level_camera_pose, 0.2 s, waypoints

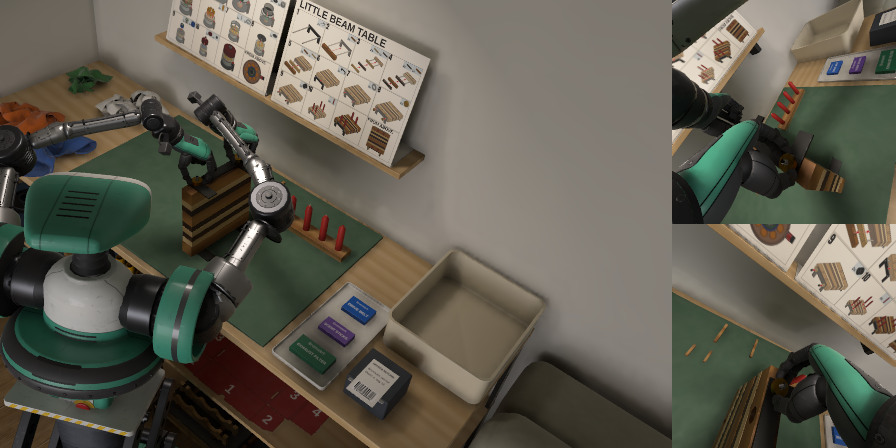R -111 1148 1497, 0 100 0, 75 0 66, 20, tips 14 29 124, 24 64 125, 7 64 125, -10 40 60, -22 40 54. L -207 1148 1381, -1 100 0, -96 -1 -28, 20, tips 16 -30 124, 24 -65 125, 7 -65 125, -9 -40 59, -21 -39 53. Base. Camera 2232, 9 67 74, 99 -14 0
R472787624500600500575500566020t500500500i500500500m500500500r500500500l500500500 L448787595499600500404499472020t500500500i500500500m500500500r500500500l500500500 B500500500

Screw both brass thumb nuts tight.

R472787625500600500587500549006t500501500i500501500m500501500r500500501 L448787596500600500400500494006t500501500i500499500m500499500r500500501
